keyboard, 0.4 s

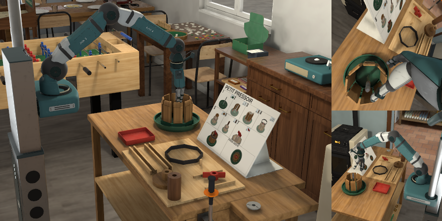R 61 821 2335, -10 80 59, 13 60 -79, 96, tips 16 -10 124, 20 103 125, 4 100 126. Base. Camera 1882, 0 37 93, 100 0 0

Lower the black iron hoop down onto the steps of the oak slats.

> d4 s12 q1 l1 x16 thumb -1 14 1 index 0 -10 0 middle 0 -13 0
